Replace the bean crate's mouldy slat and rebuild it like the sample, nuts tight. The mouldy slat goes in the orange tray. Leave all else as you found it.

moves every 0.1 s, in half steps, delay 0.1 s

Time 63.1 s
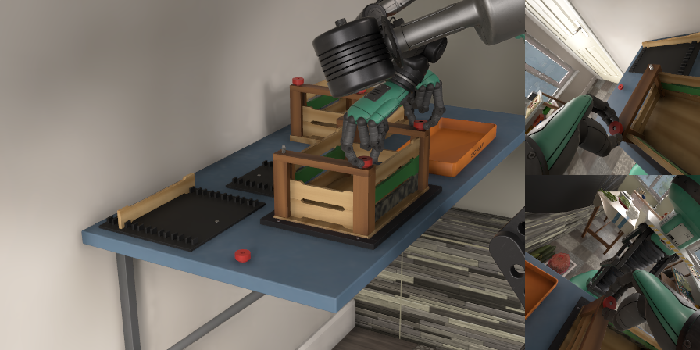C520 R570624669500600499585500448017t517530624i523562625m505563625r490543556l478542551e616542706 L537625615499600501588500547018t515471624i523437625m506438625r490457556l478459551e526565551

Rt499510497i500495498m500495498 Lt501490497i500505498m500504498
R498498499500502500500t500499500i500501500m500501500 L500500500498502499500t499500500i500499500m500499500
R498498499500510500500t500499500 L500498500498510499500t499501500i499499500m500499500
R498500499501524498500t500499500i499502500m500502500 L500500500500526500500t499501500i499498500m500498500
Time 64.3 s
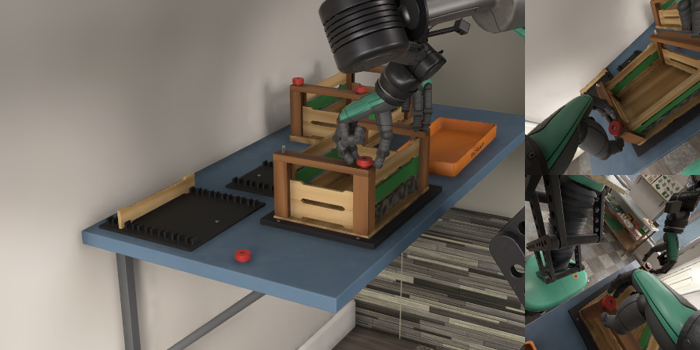C520 R570624669500600501481501402037t516521624i524574625m506572625r490541562l478539556e643541716 L537625615500600499574499433036t515479624i523428625m506427625r490459562l479461556e527549523

R500500500502584501500r500500502 L500498500501586498500r500500502l500500502
R500498500500572500500l501500501 L499498502501572498500r500500502
R500498497500562500500r500499501l501500501 L497498500501562498500r500500502e495460509
R501500498500556500500r500499501 L497500500501556498500
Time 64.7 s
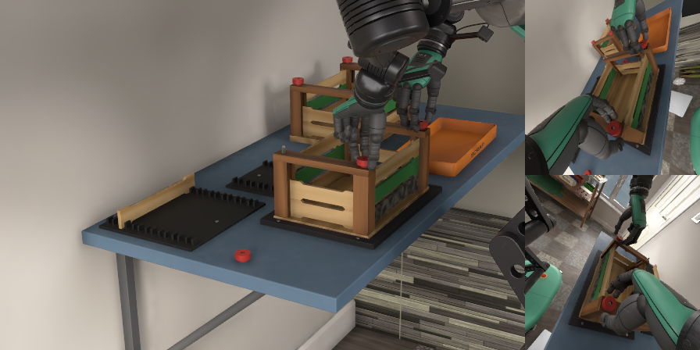C520 R570624669500600501427501432037t516521624i524573625m506572625r490541565l478540558e653536717 L538625615500600499520499402036t515479624i523428625m506427625r490459564l478461559e530542515

R501500498500556500500 L497498500500556500500
R500500500500556500500r500500501l500499501 L497500500500554500500e491482524
R499498502500554500500 L499498502500554500500e494512513
R499500502501554498500 L502500501498556499500e495534506
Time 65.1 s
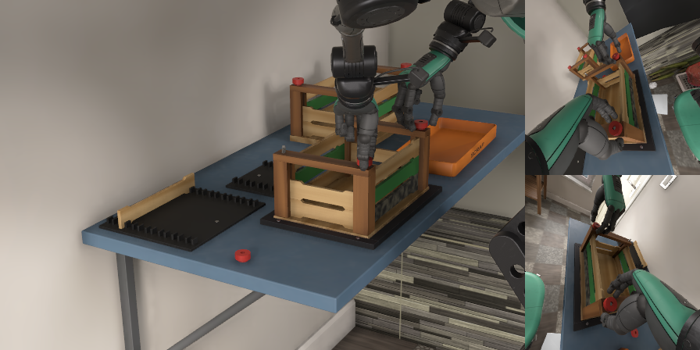C520 R570624669500600500406500466037t516521624i524573625m506572625r490540566l479539559e657537717 L537625615500600500480500402036t515479624i523428625m506427625r490459566l478461559e528534520

R499500502503562500500 L500498500498562499500e494542511
R497500500503584500500 L501500498501584498500
R497500500503602500500 L501502498501604498500
R497498500502612501500 L500500503501614498500
